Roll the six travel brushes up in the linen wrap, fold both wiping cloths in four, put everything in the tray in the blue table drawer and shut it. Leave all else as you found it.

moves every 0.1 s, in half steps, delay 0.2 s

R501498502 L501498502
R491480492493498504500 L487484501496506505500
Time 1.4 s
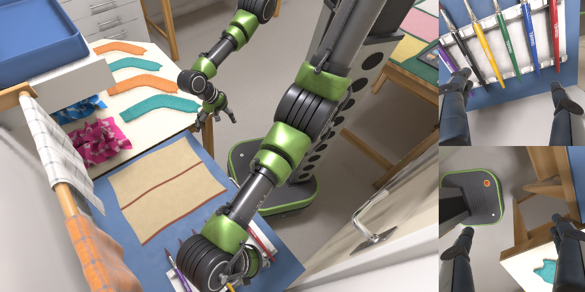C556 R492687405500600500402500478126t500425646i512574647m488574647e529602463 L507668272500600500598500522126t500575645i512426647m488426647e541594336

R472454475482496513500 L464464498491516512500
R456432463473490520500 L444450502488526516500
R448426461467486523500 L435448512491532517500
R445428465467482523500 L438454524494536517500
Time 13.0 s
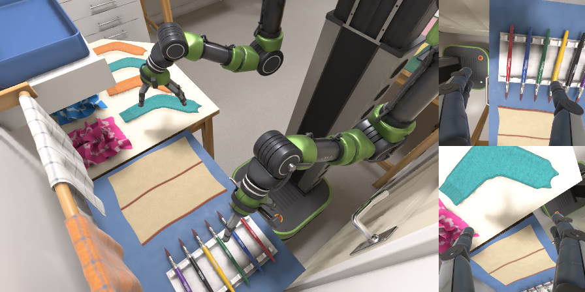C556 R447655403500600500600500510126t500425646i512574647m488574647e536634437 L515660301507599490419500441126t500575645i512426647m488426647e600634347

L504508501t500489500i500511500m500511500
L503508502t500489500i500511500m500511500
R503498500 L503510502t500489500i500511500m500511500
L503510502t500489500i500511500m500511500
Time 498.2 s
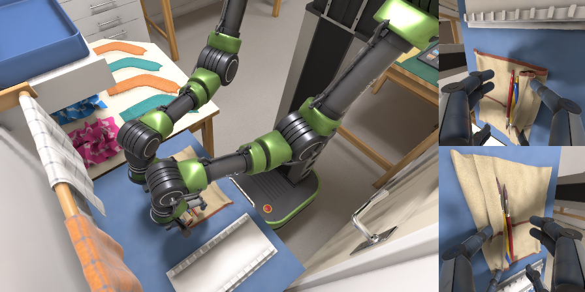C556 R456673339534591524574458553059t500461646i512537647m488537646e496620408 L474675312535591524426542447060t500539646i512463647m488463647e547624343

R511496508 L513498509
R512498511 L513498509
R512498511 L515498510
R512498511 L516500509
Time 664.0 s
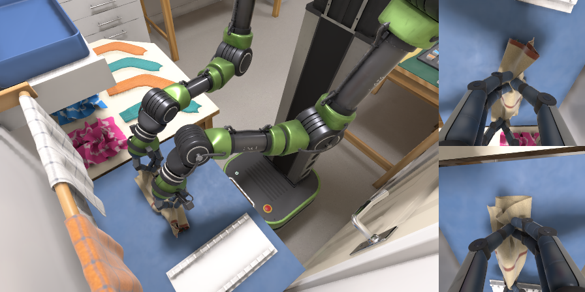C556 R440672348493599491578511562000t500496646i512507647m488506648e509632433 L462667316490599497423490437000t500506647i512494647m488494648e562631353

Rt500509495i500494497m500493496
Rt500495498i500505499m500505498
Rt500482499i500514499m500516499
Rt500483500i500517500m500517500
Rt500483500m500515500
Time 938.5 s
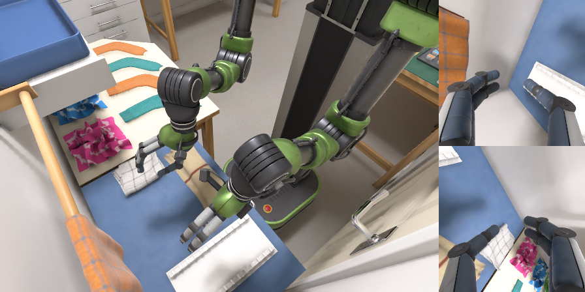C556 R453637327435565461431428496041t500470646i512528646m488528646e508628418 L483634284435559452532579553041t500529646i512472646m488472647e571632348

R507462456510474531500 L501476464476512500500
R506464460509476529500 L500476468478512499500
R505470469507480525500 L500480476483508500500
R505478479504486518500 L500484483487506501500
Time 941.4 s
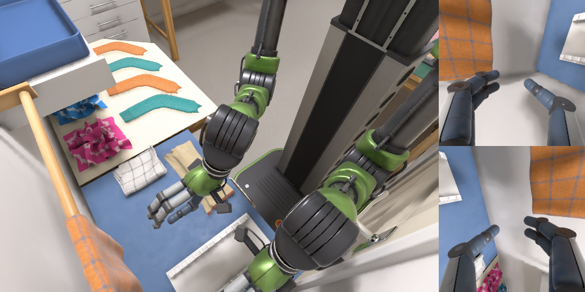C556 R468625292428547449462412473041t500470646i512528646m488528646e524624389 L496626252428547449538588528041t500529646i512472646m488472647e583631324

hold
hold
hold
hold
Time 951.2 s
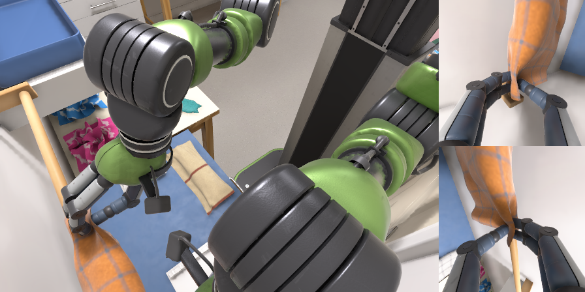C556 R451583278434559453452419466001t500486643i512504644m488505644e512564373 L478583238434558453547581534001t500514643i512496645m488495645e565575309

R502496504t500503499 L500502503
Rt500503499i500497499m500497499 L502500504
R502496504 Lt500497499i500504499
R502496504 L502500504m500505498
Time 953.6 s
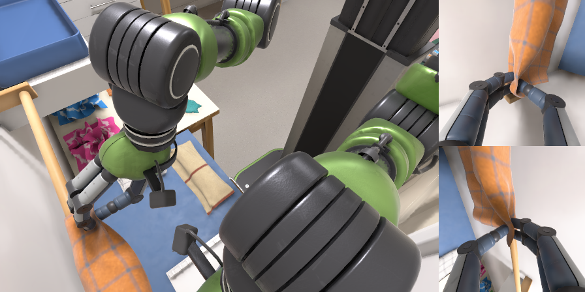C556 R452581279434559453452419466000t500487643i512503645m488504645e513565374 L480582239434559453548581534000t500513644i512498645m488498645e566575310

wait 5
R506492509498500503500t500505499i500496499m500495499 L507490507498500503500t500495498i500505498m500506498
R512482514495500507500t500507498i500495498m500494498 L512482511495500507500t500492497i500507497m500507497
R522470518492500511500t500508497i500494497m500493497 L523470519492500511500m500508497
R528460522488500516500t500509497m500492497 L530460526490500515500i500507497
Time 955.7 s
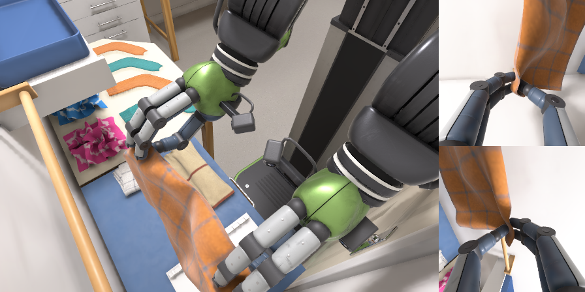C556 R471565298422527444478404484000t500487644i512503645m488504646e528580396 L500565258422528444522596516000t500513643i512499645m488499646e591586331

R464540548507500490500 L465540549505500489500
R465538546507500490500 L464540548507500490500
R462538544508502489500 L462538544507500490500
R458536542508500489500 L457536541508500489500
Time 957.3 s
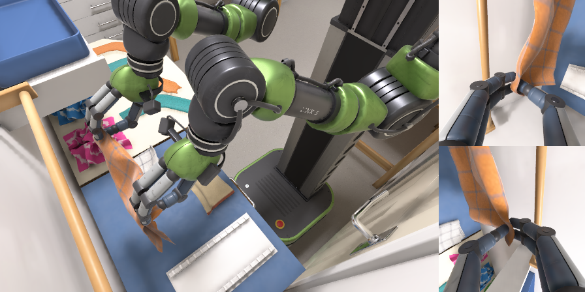C556 R438592324433556452454417468000t500487644i512503645m488504646e517582406 L466592284433556452546583532000t500513644i512499645m488499646e571581330

R484502506502500497500t500509496 L484502506
L496498502
hold
hold
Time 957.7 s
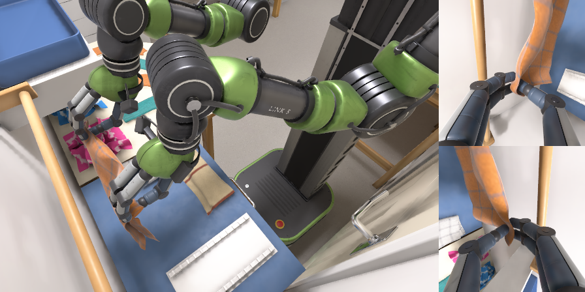C556 R431594325436561454450421464000t500487644i512503645m488504646e512580403 L459594286436561454550579535000t500513644i512499645m488499646e563578328

hold
hold
hold
R500500500
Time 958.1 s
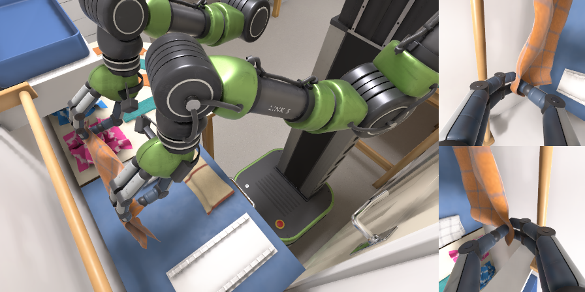C556 R431594325436561454450421464000t500487644i512503645m488504646e512580403 L459594286436561454550579535000t500513644i512499645m488499646e563578328

R501500498 L503500500
hold
hold
hold
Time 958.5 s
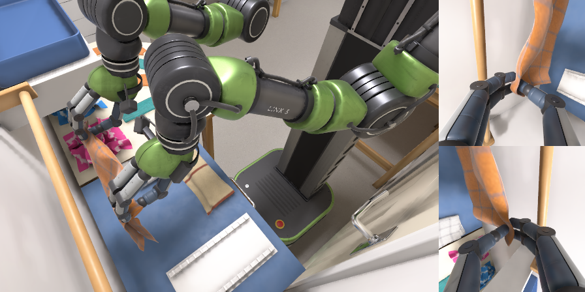C556 R431594325436561454450421464000t500487644i512503645m488504646e512580403 L459594286436561454550579535000t500513644i512499645m488499646e563578328

hold
R502502501 L502502501
R502510501e497510498 L502510501e497510498
R503522502e497524498 L502522501e497524498
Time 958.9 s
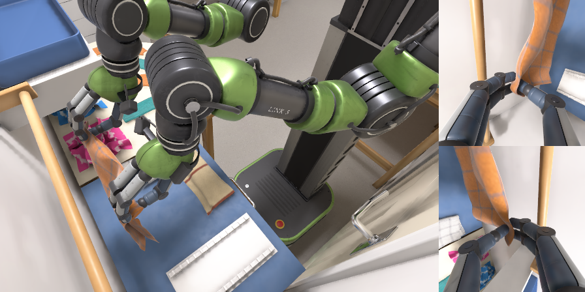C556 R431594325436561454450421464000t500487644i512503645m488504646e512580403 L459594286436561454550579536000t500513644i512499645m488499646e563578328

R503536502e497538498 L502534501e497538498
R502546501e498546499 L502546501e498546499
R502558501e500550500 L502558501e501550498
R502558501e500550500 L503560502e501550498
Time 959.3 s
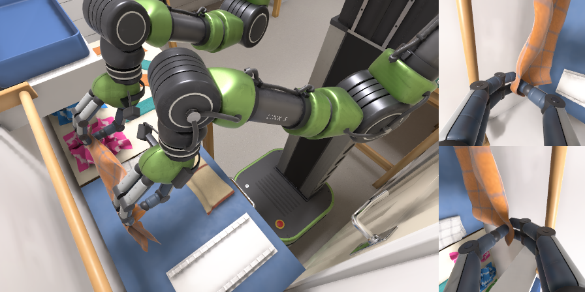C556 R431599325436561454450421464000t500487644i512503645m488504646e512583403 L459599286436561454550579536000t500513644i512499645m488499646e563582328

R503552502e498548499 L503552502e500550500
R502548501e498548499 L504548501e498548499
R502548501e497548498 L503548500e497548498
R502550501e497548498 L503548500e497548498
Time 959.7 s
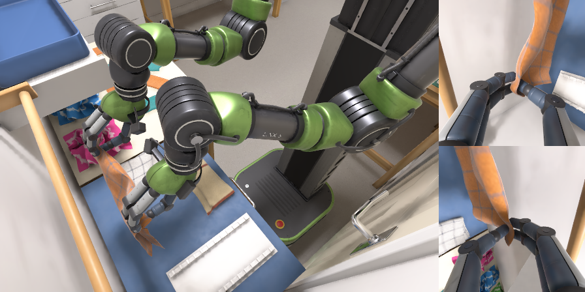C556 R431611325436561454450421464000t500487644i512503645m488504646e512595403 L459610286436561454550579535000t500513644i512499645m488499646e563593328

R502546501e497548498 L502546501e497548498
R502546501e497548498 L502546501e497548498
R503546500e497548498 L502548501e497548498
R504548501e498548499 L502548501e498548499
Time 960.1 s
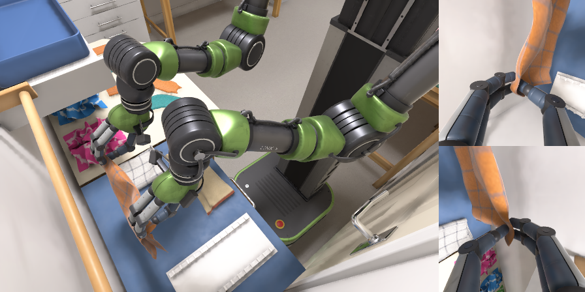C556 R431619325436561454450421464000t500487644i512503645m488504646e512602403 L459618286436561454550579536000t500513644i512499645m488499646e563600328

R503548502e498548499 L502548501e498548499
R502546501e497548498 L502546501e497548498
R502546501e497548498 L502546501e497548498
R502548501e497548498 L502546501e498548499
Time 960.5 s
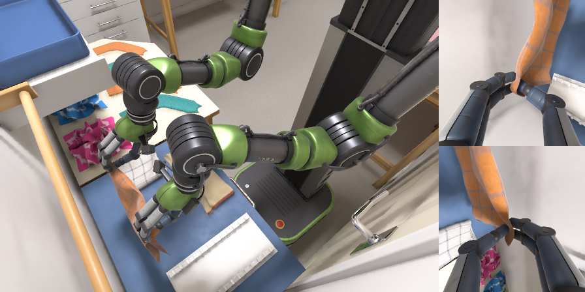C556 R431629325436561454450421464000t500487644i512503645m488504646e512613403 L459629286436561454550579535000t500513644i512499645m488499646e563611328

R502546501e497548498 L502546501e498548499
R502546501e497548498 L502546501e497548498
R502538501e496548495 L502540501e495548497
R502528501e495540494 L502528501e494540498
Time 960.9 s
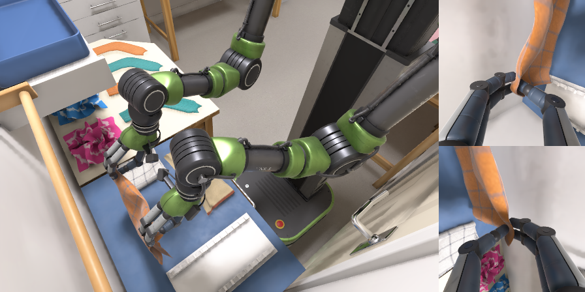C556 R431636325436561454450421464000t500487644i512503645m488504646e512619403 L459636286436561454550579535000t500513644i512499645m488499646e563618328

R502514501e496524495 L502514501e495524497
hold
hold
L504500501
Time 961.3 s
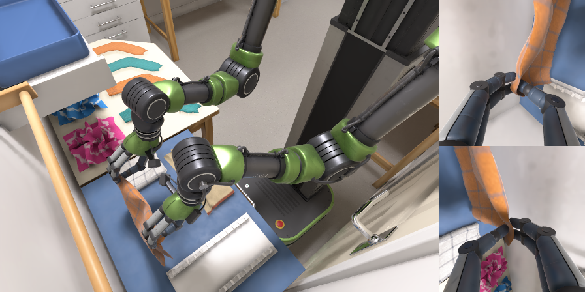C556 R431641325436561454450421464000t500487644i512503645m488504646e512627403 L459641286436561454550579535000t500513644i512499645m488499646e563626328

hold
hold
L502500501
hold
R500500500501500498500 L500500500
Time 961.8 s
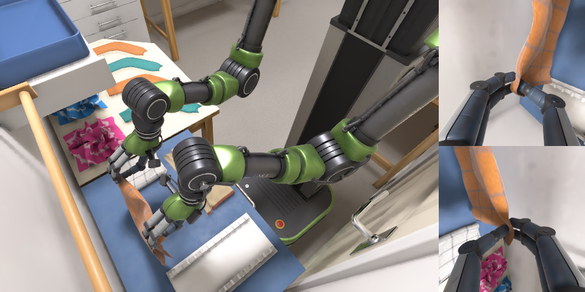C556 R431641325436561454450421464000t500487644i512503645m488504646e512627403 L459641286436561454550579535000t500513644i512499645m488499646e563626328

R497502498 L497502498501500498500
R490504493503500495500 L491504491503500495500
R484508488505500493500 L486508485506500492500
R479512488507500490500 L481510482509500491500
R478514487507500490500 L479514481510500490500
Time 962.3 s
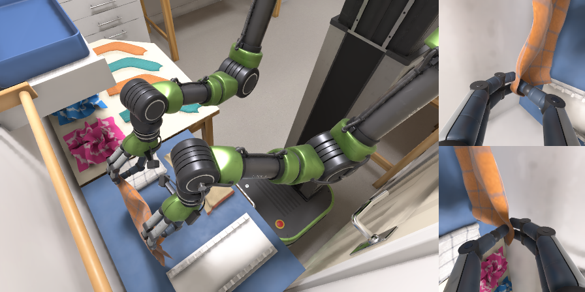C556 R429642324437563455449423463000t500487644i512503645m488504646e509626401 L458642285437563455551578536000t500513644i512499645m488499646e560624327

R482518490508500489500 L484518484508502489500
R492524494507500490500 L493524493507502490500
R502530501507500490500 L503530500506500492500i500507497
R508530506506500492500 L508532506506500492500
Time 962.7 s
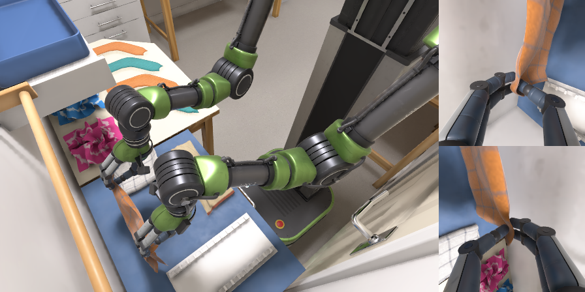C556 R426645322441568458444427460000t500487644i512503645m488504646e506623397 L454645282441569458556573540000t500513644i512499645m488499646e556622324

R513530509505500493500 L513530509505500493500
R516530512503500495500 L516528512505500493500t500491497
R520528514503500495500 L521528512503500495500m500508496
R521524515503500495500 L522526513503500495500
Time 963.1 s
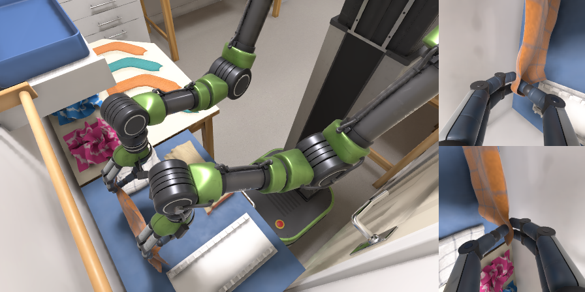C556 R426650322445573460440432457000t500487644i512503645m488504646e505623397 L455650282444573461560568542000t500513644i512499645m488499646e555621324

R523524516 L523524516
R524524514502500497500 L523524516502500497500
R524524514502500497500 L523524516502500497500
R523522516502500497500 L523522516502500497500
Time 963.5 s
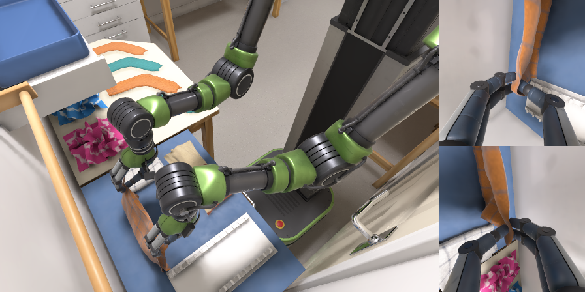C556 R430656325447576462439434456000t500487644i512503645m488504646e507624399 L459656284447576462562565544000t500513644i512499645m488499646e557623325

R525524517502500497500 L525522517502500497500
R525522517502500497500 L525522517502500497500
R525522517502500497500 L525522517502500497500
R525522517502500497500 L525522517502500497500
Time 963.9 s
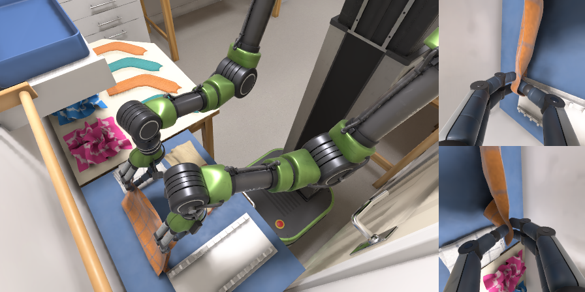C556 R434660328448577463437436455000t500487644i512503645m488504646e510626401 L463660287448577463563564545000t500513644i512499645m488499646e561625326

R525520517502500497500 L523522516502500497500
R525522517502500497500 L525522517502500497500
R525520517502500497500 L525520517502500497500
R525520517502500497500 L525518517
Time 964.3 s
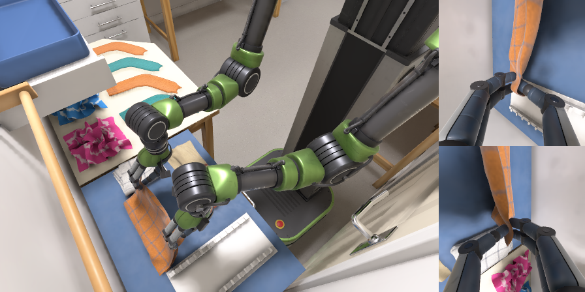C556 R439665331450579464436439454000t500487644i512503645m488504646e514628405 L467665290450579465564561546000t500513644i512499645m488499646e565627328

R526518518 L526518518502500497500
R526518518501500498500 L526518518
R528518520501500498500 L527518517
R528516520501500498500 L529518518501500498500
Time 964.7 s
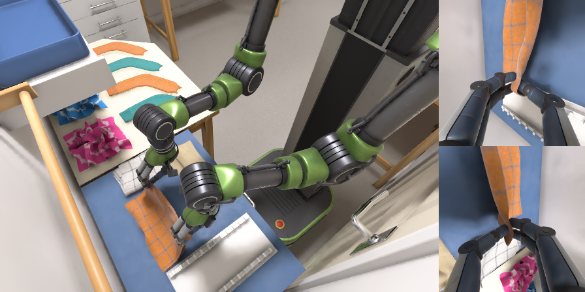C556 R442668334451580465435440453000t500487644i512503645m488504646e516629407 L471668293451580465565560546000t500513644i512499645m488499646e568628329

R528516520501500498500 L528516520
R526516518501500498500 L528516520501500498500
R527516517501500498500 L526516518501500498500
R526516516501500498500 L526516518
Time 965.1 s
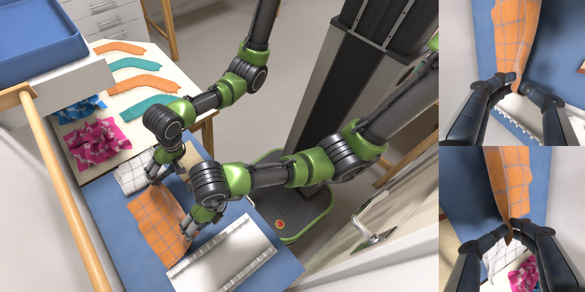C556 R448672338452581466434441453000t500487644i512503645m488504646e521631412 L477672297452581466566558547000t500513644i512499645m488499646e574630332

R523512516501500498500 L523514516501500498500
R518510513 L518508513
R511506508 L511504508
hold
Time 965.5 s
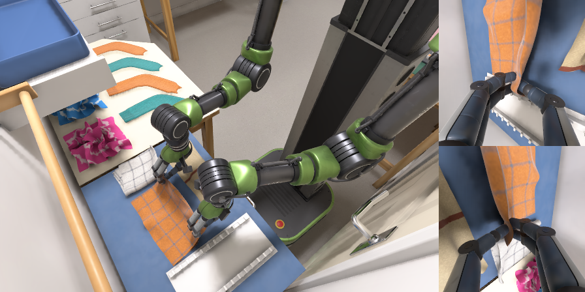C556 R451675340453582467433442453000t500487644i512503645m488504646e523632414 L480675300453582467567558547000t500513644i512499645m488499646e577631333

hold
hold
R502500501 L503502500
R502502501 L503504500
R503508502 L502508501
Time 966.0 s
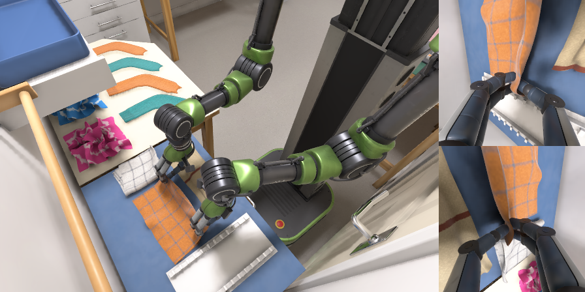C556 R453676341453582467433442453000t500487644i512503645m488504646e524632415 L481675301453582467567557547000t500513644i512499645m488499646e579631333

R503512502 L502510501
R503512502 L503512502
R502512501 L503512502
R502510501 L502510501
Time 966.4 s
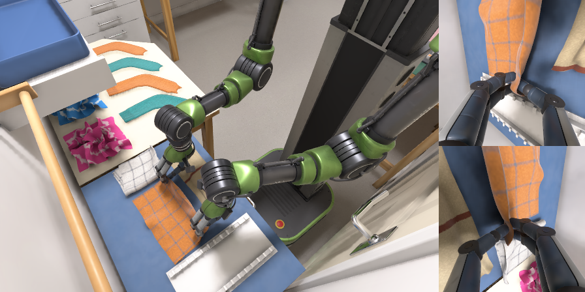C556 R453677341453582467433443453000t500487644i512503645m488504646e524632416 L482677301453582467567557547000t500513644i512499645m488499646e579632333

R502508501 L502508501
hold
hold
hold
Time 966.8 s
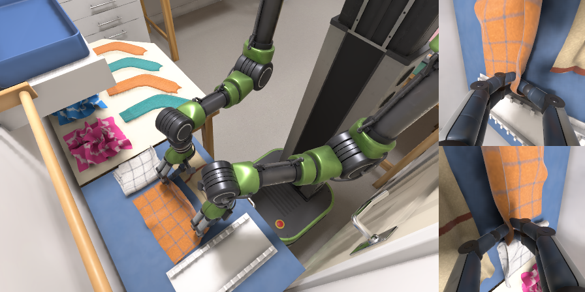C556 R453679341453582467433443453000t500487644i512503645m488504646e524633416 L482679301453582467567557547000t500513644i512499645m488499646e579632333

Ri500493497m500492496
Rt500505498i500499499m500498498 Lt500495498i500501498m500501498
Rt500497500i500510501m500509500 Lt500503500i500489500m500489500
Rt500492502i500518502m500516501 Lt500509501i500481501m500481501
Rt500490502i500518501m500517501 Lt500511502i500480502m500480501
Ri500511501m500511501 Li500487501m500487501
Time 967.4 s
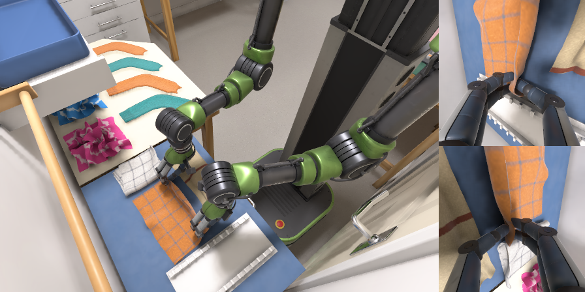C556 R453679341453582467433443453004t500486644i512507645m488507645e524633416 L482679301453582467567557547002t500513644i512494645m488495645e579632333

Lt500503501
Rt500499500 Li500499500m500499500
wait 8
R505498503 L505498503
R508496506501500498500 L508496506
R511492508 L513494509501500498500
